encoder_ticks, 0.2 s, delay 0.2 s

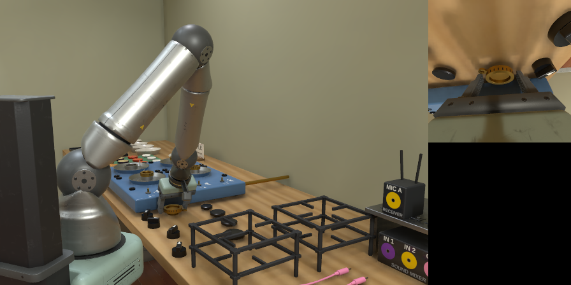R joints 50 39 44 134 55 3 61, 469 14 871, 35 38 -86, -74 67 0, 75. Torso joints 535. Base. Camera -657 -598 1307, 91 38 -17, 38 -93 -1
2614,2487,2544,3571,2675,2078,2743,75,535,0,0,2048

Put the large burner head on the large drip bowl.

2616,2492,2546,3571,2674,2073,2741,75,535,0,0,2048
